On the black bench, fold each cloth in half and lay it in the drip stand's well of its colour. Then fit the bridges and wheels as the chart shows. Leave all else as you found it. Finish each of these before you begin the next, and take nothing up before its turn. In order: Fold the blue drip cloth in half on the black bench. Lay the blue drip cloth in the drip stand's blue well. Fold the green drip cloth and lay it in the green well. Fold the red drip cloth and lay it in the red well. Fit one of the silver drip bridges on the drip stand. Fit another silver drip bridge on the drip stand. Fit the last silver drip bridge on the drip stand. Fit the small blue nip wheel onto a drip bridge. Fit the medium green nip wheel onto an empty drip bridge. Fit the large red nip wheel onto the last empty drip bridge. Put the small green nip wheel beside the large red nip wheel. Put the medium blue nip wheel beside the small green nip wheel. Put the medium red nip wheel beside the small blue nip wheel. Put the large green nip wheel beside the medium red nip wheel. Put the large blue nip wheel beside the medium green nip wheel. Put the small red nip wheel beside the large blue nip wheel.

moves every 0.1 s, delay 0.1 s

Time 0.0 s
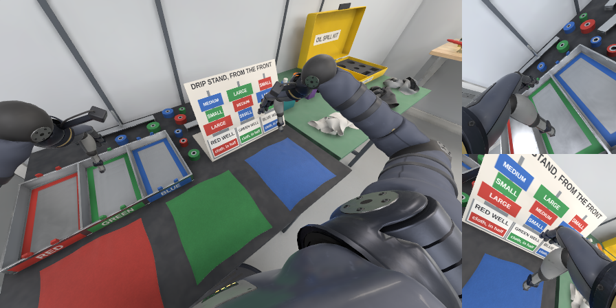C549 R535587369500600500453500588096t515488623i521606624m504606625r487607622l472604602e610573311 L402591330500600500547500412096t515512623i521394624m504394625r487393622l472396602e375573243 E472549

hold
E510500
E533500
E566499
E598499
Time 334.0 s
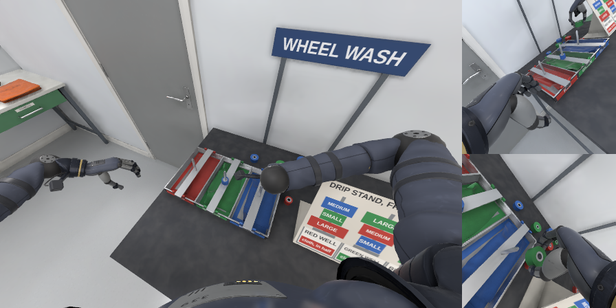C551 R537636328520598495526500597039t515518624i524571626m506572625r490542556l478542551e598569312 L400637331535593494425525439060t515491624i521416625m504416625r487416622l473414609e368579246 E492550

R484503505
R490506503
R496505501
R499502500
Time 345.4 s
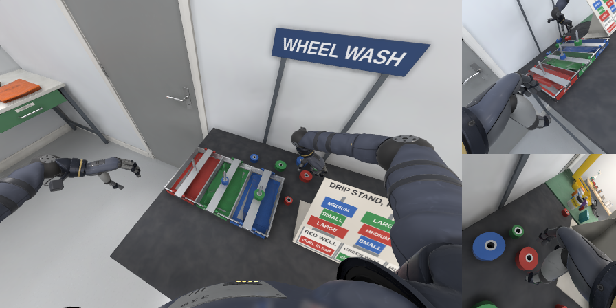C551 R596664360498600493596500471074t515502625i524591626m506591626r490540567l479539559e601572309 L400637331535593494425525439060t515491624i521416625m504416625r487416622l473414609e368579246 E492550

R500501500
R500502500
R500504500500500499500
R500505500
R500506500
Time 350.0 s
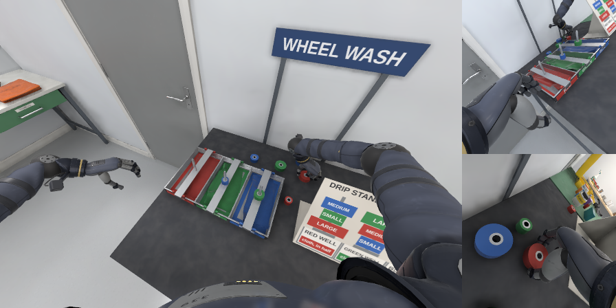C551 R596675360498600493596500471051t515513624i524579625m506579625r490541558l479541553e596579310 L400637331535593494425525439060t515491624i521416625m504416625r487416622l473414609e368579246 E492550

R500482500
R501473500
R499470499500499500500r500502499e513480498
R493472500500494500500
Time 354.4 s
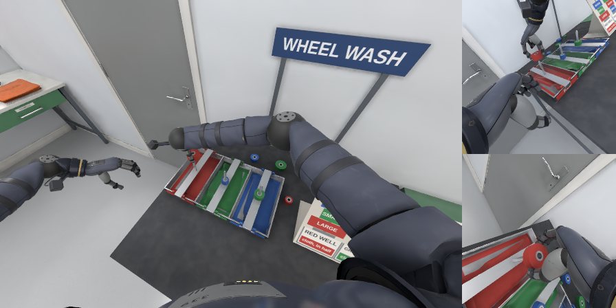C551 R456637364507600501488500599051t515513624i524579625m506579625r490543556l478542551e532567321 L400637331535593494425525439060t515491624i521416625m504416625r487416622l473414609e368579246 E492550

hold
hold
hold
R500500499501500500500
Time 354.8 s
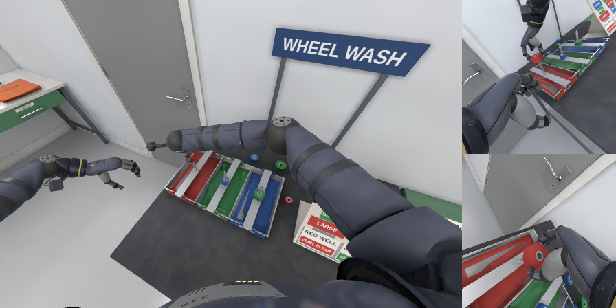C551 R456639364507600501488500599051t515513624i524579625m506579625r490543556l478542551e532568321 L400637331535593495425525439060t515491624i521416625m504416625r487416622l473414609e368579246 E492550

R500501499e501505499
R500502499e500509499
R501503499e500509499
R501503500e502509498
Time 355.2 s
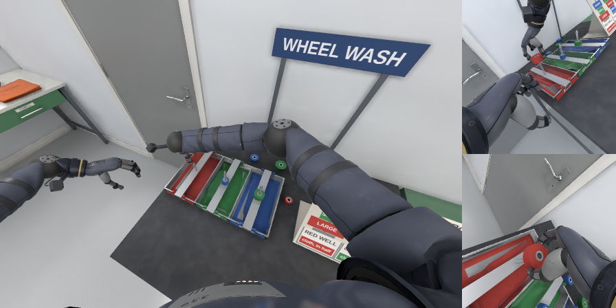C551 R456639364507600502488499599051t515513624i524579625m506579625r490543556l478542551e532571321 L400637331535593494425525439060t515491624i521416625m504416625r487416622l473414609e368579246 E492550

R501503500e501508498
R501503500e501509498
R500504499e500508498
R500504500501500499500e501508497
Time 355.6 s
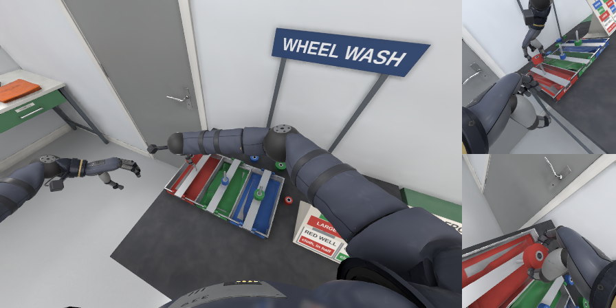C551 R456641364507600501488499599051t515513624i524579625m506579625r490543556l478542551e533575320 L400637331535593494425525439060t515491624i521416625m504416625r487416622l473414609e368579246 E492550

R500504500e500508497
R500504499500500500500e501509497
R500503500e501509497
R501504500
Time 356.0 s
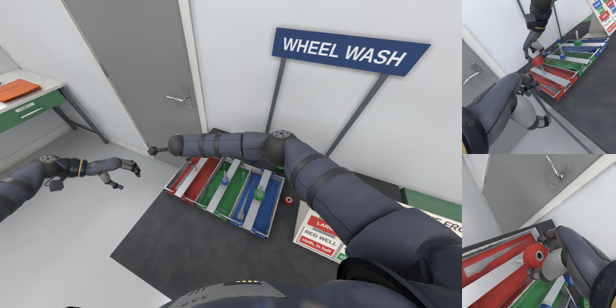C551 R456643364508600502488499599051t515513624i524579625m506579625r490543556l478542551e533579318 L400637331535593494425525439060t515491624i521416625m504416625r487416622l473414609e368579246 E492550

R501505500
R500505500
R500505500
R500505499e500509497
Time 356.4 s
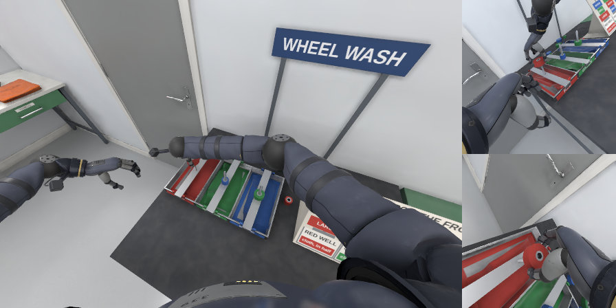C551 R456645364508600502488499599051t515513624i524579625m506579625r490543556l478542551e532580318 L400637331535593495425525439060t515491624i521416625m504416625r487416622l473414609e368579246 E492550

R500505499e500511496
R500505500e499508496
R500505500
R500505500
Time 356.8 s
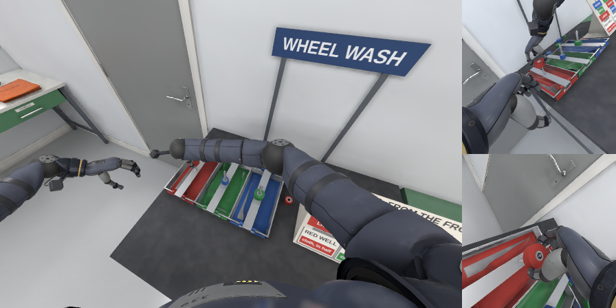C551 R456648364508600502488499599051t515513624i524579625m506579625r490543556l478542551e532584316 L400637331535593495425525439060t515491624i521416625m504416625r487416622l473414609e368579246 E492550

R500505500
R500505500
R500505499
R501505499
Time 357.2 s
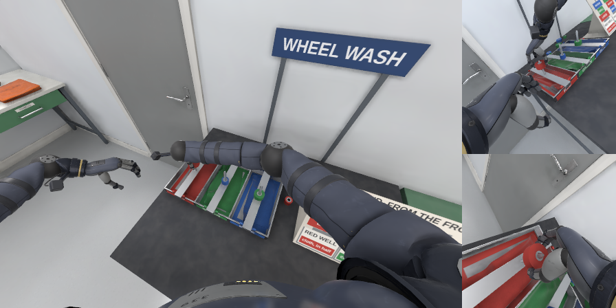C551 R456650364508600502488499599051t515513624i524579625m506579625r490543556l478542551e531585316 L400637331535593494425525439060t515491624i521416625m504416625r487416622l473414609e368579246 E492550

R501505500
R501505501
R500505500
R500505500
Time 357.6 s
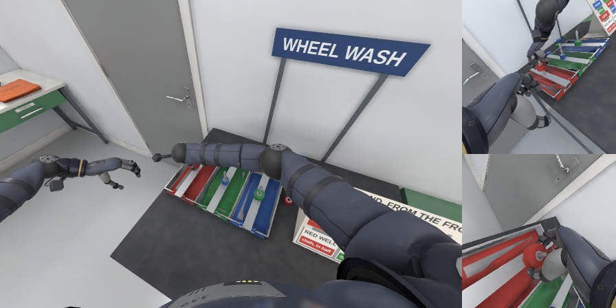C551 R456652364508600502488499599051t515513624i524579625m506579625r490543556l478542551e531586315 L400637331535593494425525439060t515491624i521416625m504416625r487416622l473414609e368579246 E492550

R500504500
R500504500
R500505499
R500505499
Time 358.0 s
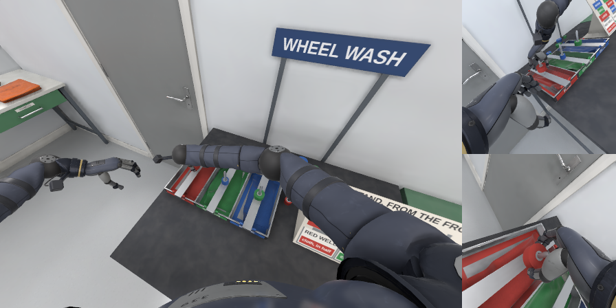C551 R456655364508600502488499599051t515513624i524579625m506579625r490543556l478542551e530587314 L400637331535593494425525439060t515491624i521416625m504416625r487416622l473414609e368579246 E492550

R500505500
R500505500
R501505500
R500505500
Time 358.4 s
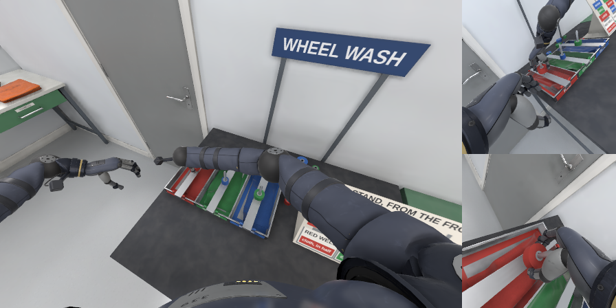C551 R456657364508600502488499599051t515513624i524579625m506579625r490543556l478542551e530588313 L400637331535593494425525439060t515491624i521416625m504416625r487416622l473414609e368579246 E492550

R500505500
R500505499
R501505500
R500505500
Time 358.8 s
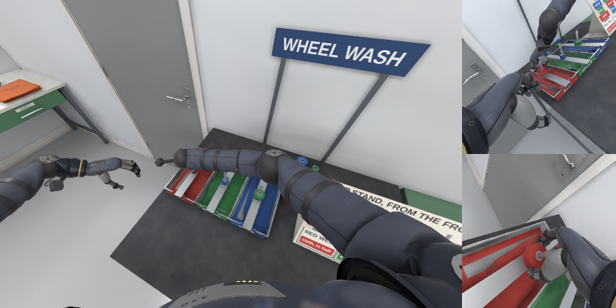C551 R456660364508600502488499599051t515513624i524579625m506579625r490543556l478542551e529589313 L400637331535593494425525439060t515491624i521416625m504416625r487416622l473414609e368579246 E492550

R500504500
R500504500
R501505500t500514498m500493498
R501504500
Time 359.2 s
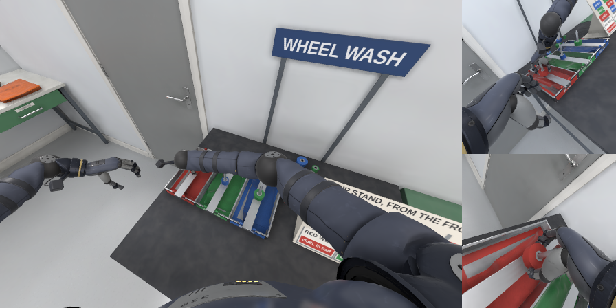C551 R456662364508600502488499599051t515513624i524579625m506579625r490543556l478542551e529590312 L400637331535593494425525439060t515491624i521416625m504416625r487416622l473414609e368579246 E492550

hold
hold
hold
R500500500t500507500i500497500m500496500
Rt501500500i500499500m500499500
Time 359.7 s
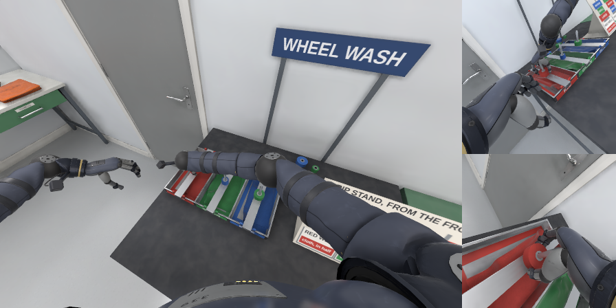C551 R456663364508600502488499599051t515512624i524579625m506579625r490543556l478542551e528591312 L400637331535593494425525439060t515491624i521416625m504416625r487416622l473414609e368579246 E492550

Rt500498500i500502500m500501500
Rt500498500i500503500m500503500
Rt500497500i500504500m500504500
Rt500493500i500508500m500508500r500499502l500499501
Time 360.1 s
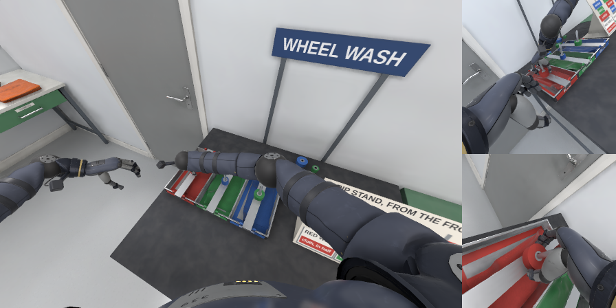C551 R456663364508600502488499599057t515509624i524581626m506581625r490543556l478542551e528591311 L400637331535593494425525439060t515491624i521416625m504416625r487416622l473414609e368579246 E492550

Rt500495500m500507500r500496503l501497503
Rt500497500r500499505l501498505
Rr500499504
Rr500501505l500500503
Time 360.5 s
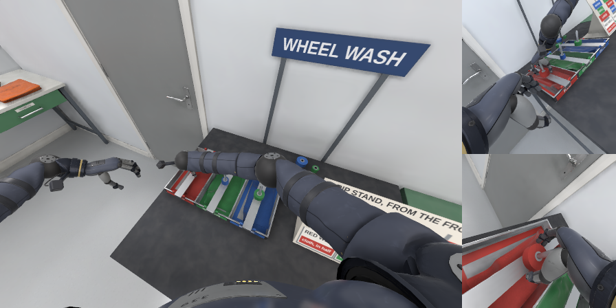C551 R456663364508600502488499599068t515505624i524588626m506588625r490541560l479539555e528591311 L400637331535593494425525439060t515491624i521416625m504416625r487416622l473414609e368579246 E492550

Rr500499505l500500503
Rt500501500l500500503
R500496499r500500502
R500490499r500500501l500500502
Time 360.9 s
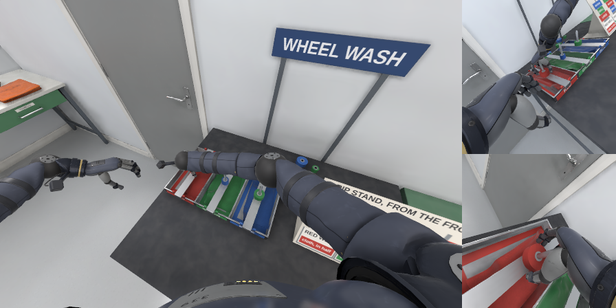C551 R456662364508600502488499599068t515505624i524588626m506588625r490540565l478539558e529590312 L400637331535593495425525439060t515491624i521416625m504416625r487416622l473414609e368579246 E492550

R500482500r500500501
R501475501e506486510
R501471500
R500472500
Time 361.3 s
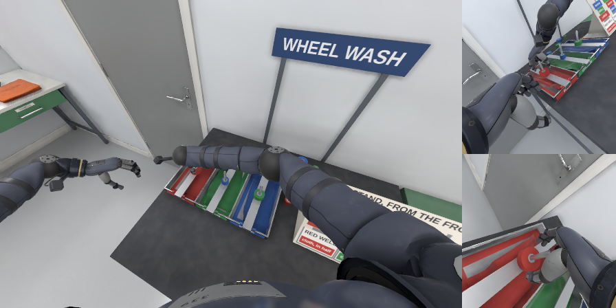C551 R456652364508600502488499599068t515505624i524588626m506588625r490540566l478539560e531586315 L400637331535593494425525439060t515491624i521416625m504416625r487416622l473414609e368579246 E492550

R500475500
R500478500
R500480500
R500482500
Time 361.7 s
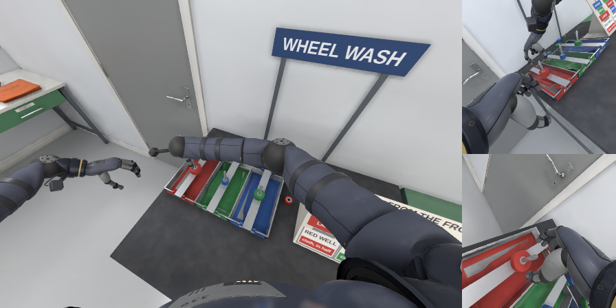C551 R456642364508600502488499599068t515505624i524588626m506588625r490540566l478539560e533582318 L400637331535593494425525439060t515491624i521416625m504416625r487416622l473414609e368579246 E492550

R503485501500501500500
R507487502500502500500
R512489505499504500500
R518490507499504500500e514493506
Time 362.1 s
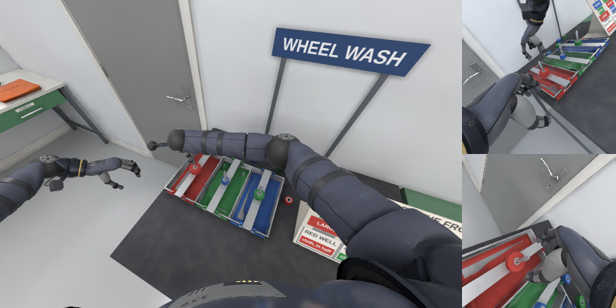C551 R458636365508600501491499600068t515505624i524588626m506588625r490540566l478539560e536579319 L400637331535593495425525439060t515491624i521416625m504416625r487416622l473414609e368579246 E492550

R522492509500504500500e518493506
R523493509500504500500
R520495508499503501500
R515498506499502501500
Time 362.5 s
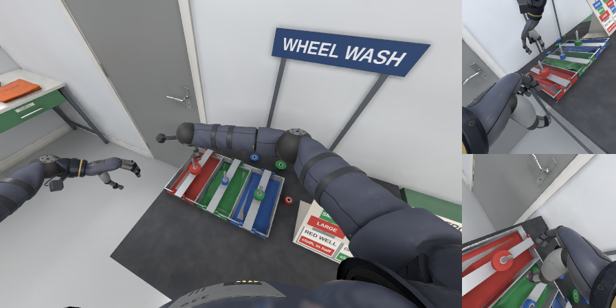C551 R468633369507600501497500600068t515505624i524588626m506588625r490540566l478539560e543577321 L400637331535593495425525439060t515491624i521416625m504416625r487416622l473414609e368579246 E492550

R508499503500501500500
R503500501
hold
hold
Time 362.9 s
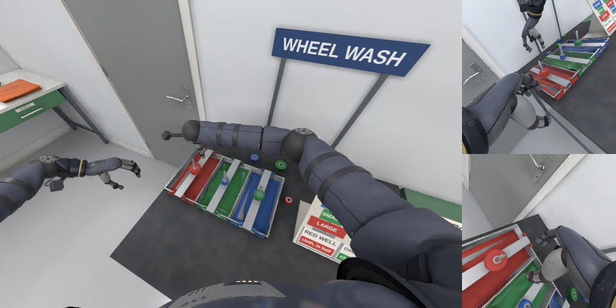C551 R470633370507600500497500600068t515505624i524588626m506588625r490540566l478539560e545577322 L400637331535593494425525439060t515491624i521416625m504416625r487416622l473414609e368579246 E492550

hold
R504501502500501500500
R513505506500503500500
R526510513500505500500e516499502
R540515518500507500500e525497503
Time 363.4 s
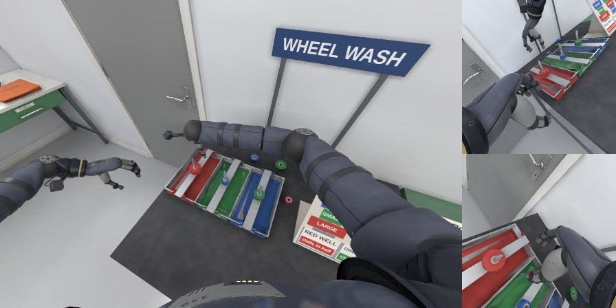C551 R474635372507600500501500600068t515505624i524588626m506588625r490540566l478539560e549578322 L400637331536593495425525439060t515491624i521416625m504416625r487416622l473414609e368579246 E492550

R555518523500510500500e533498502
R568523524499512500500e540500499
R580525523499514499500e544499497
R591526520500516499500e549497494
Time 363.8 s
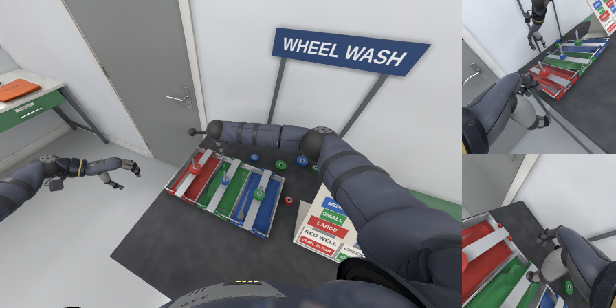C551 R499643381507600498516500599068t515505624i524588626m506588625r490540566l478539560e566577322 L400637331535593495425525439060t515491624i521416625m504416625r487416622l473414609e368579246 E492550

R599526516500517500500e554496489
R604525509500518500500e554495485
R607523501500519500500e553494481
R606519493500519500500e551492478
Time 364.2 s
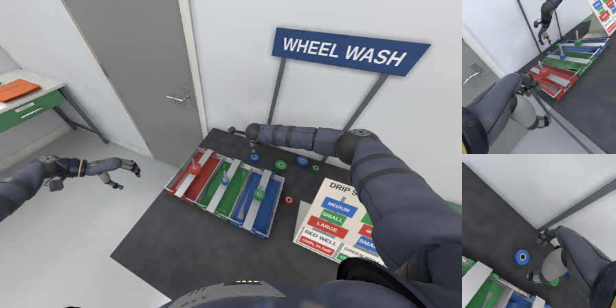C551 R537653387507600497538500592068t515505624i524588626m506588625r490540566l478539560e583576318 L400637331536593495425525439060t515491624i521416625m504416625r487416622l473414609e368579246 E492550

R602517486500518500500e547490476
R594513481500517500500e542491474
R584510477500516500500e537492473
R572508476500513499500e530492476
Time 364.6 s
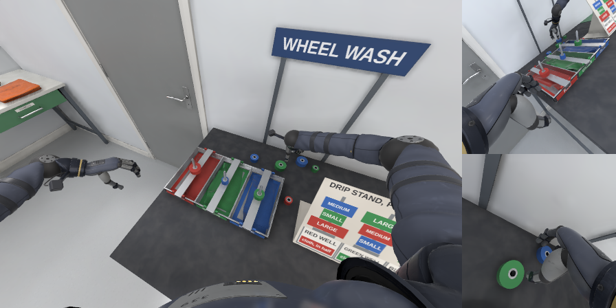C551 R586662380505600495565501576068t515505624i524588626m506588625r490540566l478539560e608571304 L400637331535593495425525439060t515491624i521416625m504416625r487416622l473414609e368579246 E492550

R558506478501511499500e523493480
R542503483501509500500e516494485
R526502488500506500500
R512501494
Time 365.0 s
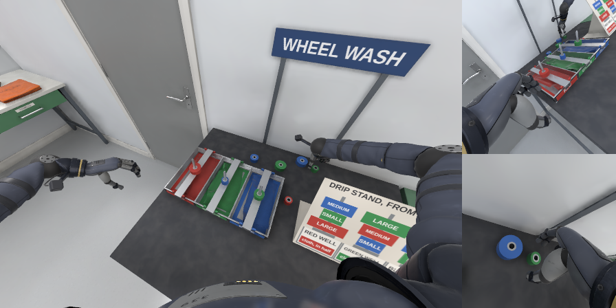C551 R609664372504600495576500565068t515505624i524588626m506588625r490540566l478539560e616569297 L400637331535593495425525439060t515491624i521416625m504416625r487416622l473414609e368579246 E492550

hold
hold
hold
R500501500t500505500i500496500m500495500
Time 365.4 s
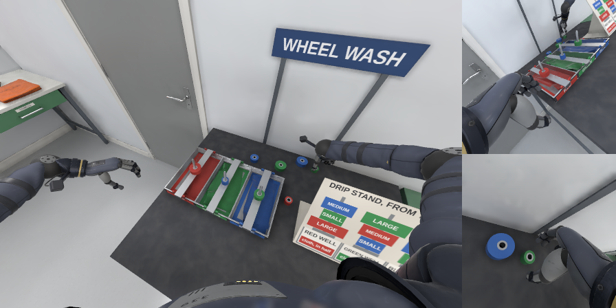C551 R611664371504600495576500565068t515505624i524588626m506588625r490540566l478539560e616569297 L400638331535593494425525439060t515491624i521416625m504416625r487416622l473414609e368579246 E492550

R501502500
R500504501t500505500i500496500m500495500
R500505501t500505500i500495500m500495500
R500506500t500505500i500495500
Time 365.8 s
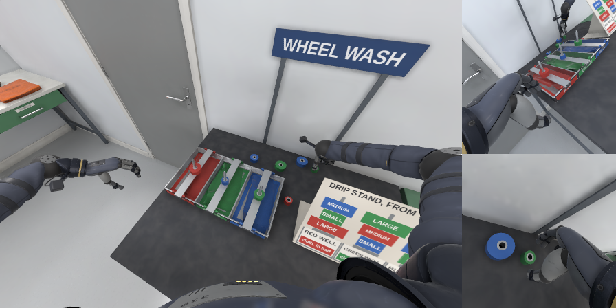C551 R611666371505600495576500565058t515510624i524584626m506583625r490540566l478539560e615570297 L400638331535593495425525439060t515491624i521416625m504416625r487416622l473414609e368579246 E492550

R500506500t500501500i500499500m500499500
R500505500t500506500i500497500m500497500r500500499l501500499
R500505501t500501500i500499500m500499500r499500500l501500500
R500505501t500506499i500496499m500496499r500500499l501500499
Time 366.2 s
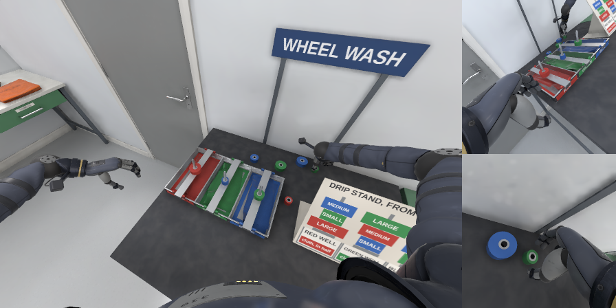C551 R611668371505600495576500565050t515515624i524580626m506580625r490540566l479539559e614571298 L400638331535593495425525439060t515491624i521416625m504416625r487416622l473414609e368579246 E492550

R500505500t500499500i500499500m500501500r500500501l500500501
R501506499m500501500
R500506500i500502500
R500505500t500498500i500501500
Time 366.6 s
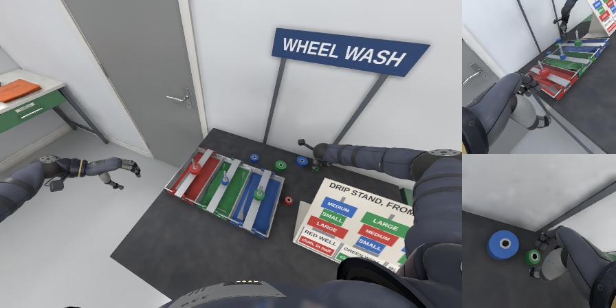C551 R612671371505600495576500565048t515516624i524579625m506579625r490540566l479539560e613573298 L400638331535593495425525439060t515491624i521416625m504416625r487416622l473414609e368579246 E492550

R500505500
R500506500
R500506500
R500505500
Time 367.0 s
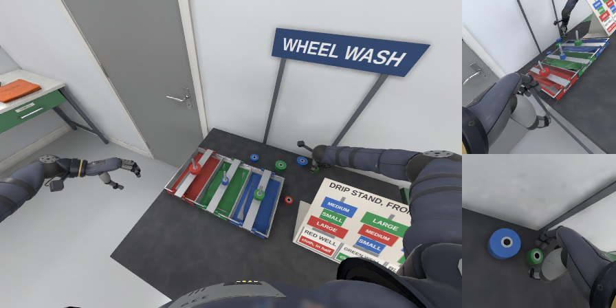C551 R611673371505600495576500565050t515514624i524579625m506579625r490540567l479539560e612574299 L400638331535593495425525439060t515491624i521416625m504416625r487416622l473414609e368579246 E492550

R500504500
hold
R500501500
hold
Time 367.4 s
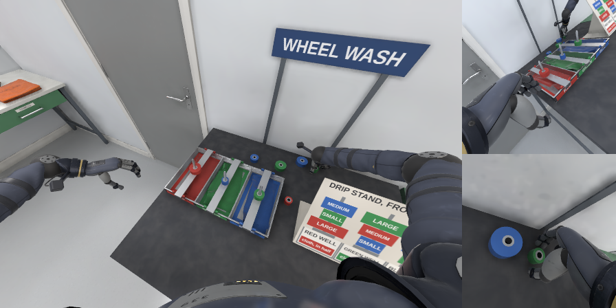C551 R612675371505600495576500565050t515514624i524579625m506579625r490540567l479539560e612575299 L400638331535593495425525439060t515491624i521416625m504416625r487416622l473414609e368579246 E492550

hold
Rt500503500i500497500m500498500
Rt500505500i500495500m500495500
Rt500505500i500495500
Rt500504500i500495500m500495500
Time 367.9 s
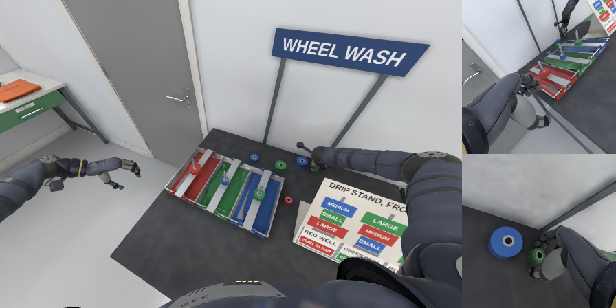C551 R612675371505600495576500565043t515518624i524575625m506576625r490540567l479539560e612575299 L400638331535593494425525439060t515491624i521416625m504416625r487416622l473414609e368579246 E492550

Rt500504500i500495500m500495500
Rt500504500i500495500m500495500
Rt500504500i500495500m500495500
Rt500504500i500495500m500495500
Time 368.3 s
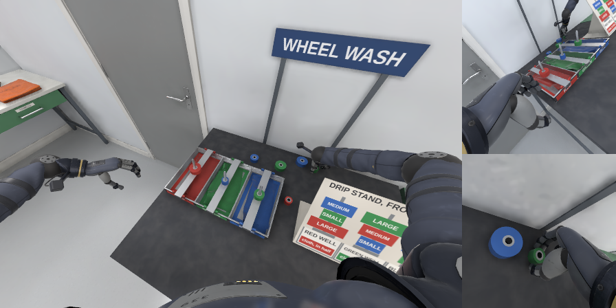C551 R612675371505600495576500565032t515522624i524569625m506570625r490540567l479539560e612575299 L400638331535593494425525439060t515491624i521416625m504416625r487416622l473414609e368579246 E492550

Rt500504500i500495500m500495500
Rt500501500i500495500m500499500
Rt500503499i499499499m500499499r500500499l500500499
Rt501509498i499498499m500497499r500500497l500500498
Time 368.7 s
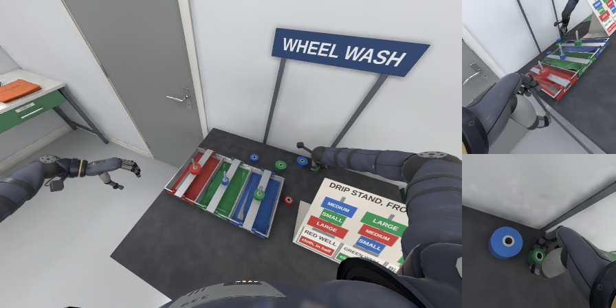C551 R612675371505600495576500565029t515522625i524566626m506568625r490540567l479539560e612575299 L400638331535593495425525439060t515491624i521416625m504416625r487416622l473414609e368579246 E492550

Rt501511498i499497499m500496499l501500497
Rt501509498m500496499r500500497
Ri500495499m500495498r500500497l501501497
Rr500500497
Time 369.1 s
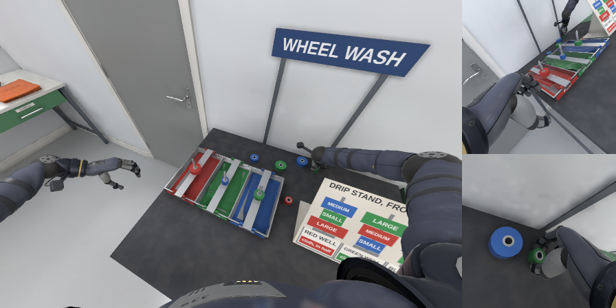C551 R612675371505600495576500565028t515525624i524567625m506568625r490540563l479539557e612575299 L400638331535593495425525439060t515491624i521416625m504416625r487416622l473414609e368579246 E492550

Rr500500497l500500498
Rr500500497l500500498
hold
Rr500501497l500501498
hold
R500499500
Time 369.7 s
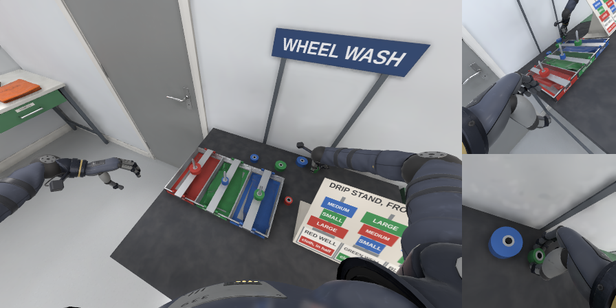C551 R612675371505600495576500565028t515524624i524566625m507567625r490541558l479541553e612575299 L400638331535593494425525439060t515491624i521416625m504416625r487416622l473414609e368579246 E492550

R500492499i499496499r500501498l500501498
R500483499
R500474499e510484496
R498470498500499500500r499501499
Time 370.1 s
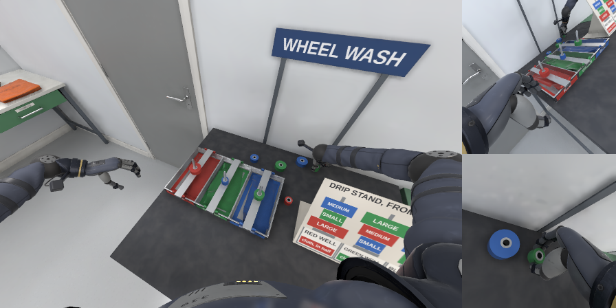C551 R611670371505600495576500565028t515524624i524566625m507567625r490542556l478542551e613573298 L400638331535593494425525439060t515491624i521416625m504416625r487416622l473414609e368579246 E492550

R492471498500497500500
R483476498499495500500
R473481498499494500500
R464483498500494500500
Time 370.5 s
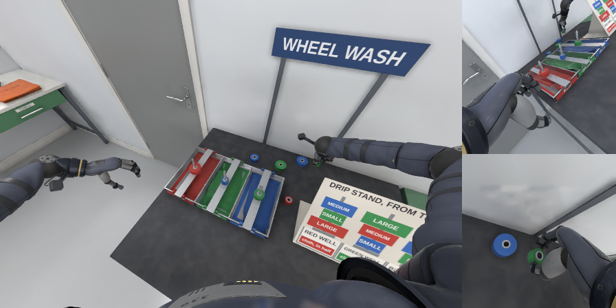C551 R604657370505600495572500570028t515524624i524566625m507567625r490542556l478542551e618566296 L400637331535593495425525439060t515491624i521416625m504416625r487416622l473414609e368579246 E492550

R458485498500495500500e494495508
R456487499500495500500e491496511
R458489499500494500500e490496512
R461490499500493501500
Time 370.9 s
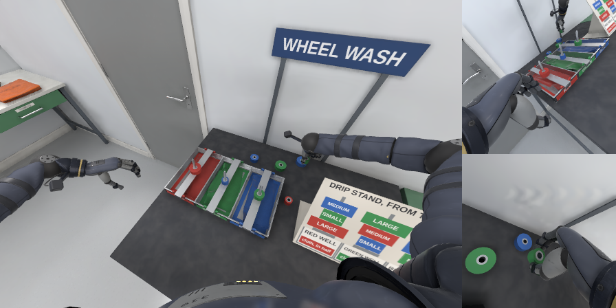C551 R586651370506600496566499575028t515524624i524566625m507567625r490542556l478542551e615564300 L400637331535593494425525439060t515491624i521416625m504416625r487416622l473414609e368579246 E492550

R463490499499493501500
R464491499499493500500
R463491500500492500500
R462492500500492500500
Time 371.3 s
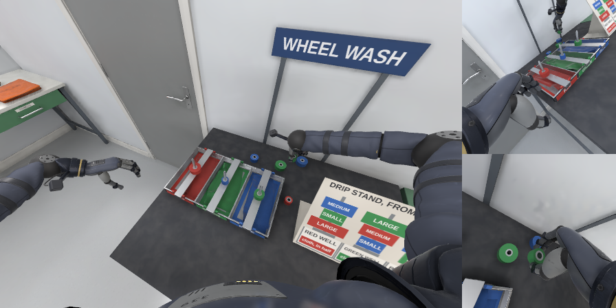C551 R570647369506600496557500582028t515524624i524566625m507567625r490542556l478542551e610564304 L400637331535593494425525439060t515491624i521416625m504416625r487416622l473414609e368579246 E492550

R463492501500493500500e485498513
R462493501500493500500e483497514
R462494500500492500500e483498513
R462494500500492500500e480499514
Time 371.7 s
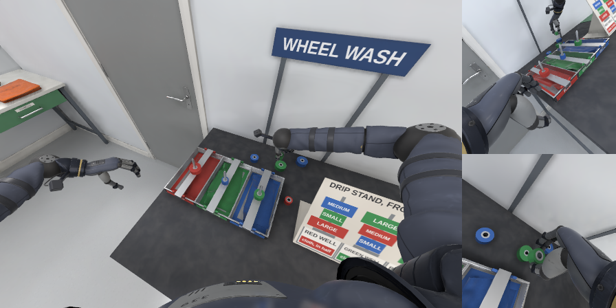C551 R553644369506600496547500588028t515524624i524566625m507567625r490542556l478542551e602564310 L400637331535593495425525439060t515491624i521416625m504416625r487416622l473414609e368579246 E492550

R462494501500493500500
R463494500500493501500
R463495500500492501500
R462495500500492500500
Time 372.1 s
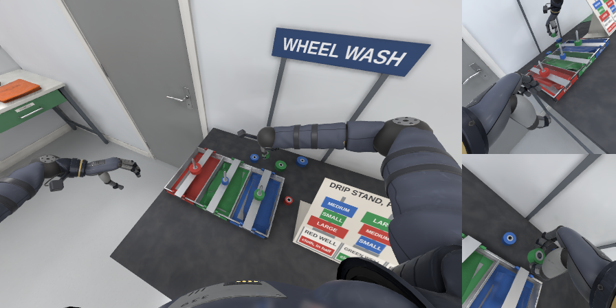C551 R537642370506600497537500593028t515524624i524566625m507567625r490542556l478542551e593564316 L400637331535593494425525439060t515491624i521416625m504416625r487416622l473414609e368579246 E492550

R462495499500492500500e475499512
R462495499500492500500e476497511
R462496500500493500500e475499510
R462496500500493500500e474501509
